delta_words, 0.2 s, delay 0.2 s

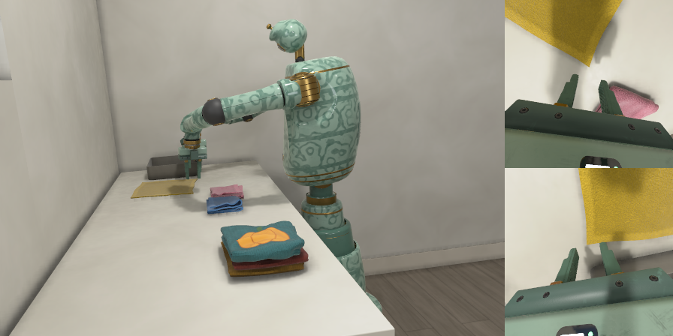R -295 407 1984, -5 100 1, -99 -5 -15, 38. L -270 402 1738, -6 100 1, 94 6 32, 37. Base. Camera 1282, -1 22 98, 100 6 0

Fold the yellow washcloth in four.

R right 0 L left 23 down 12 away 25 tipnear 2 cw 10 tipleft 1 B500500500
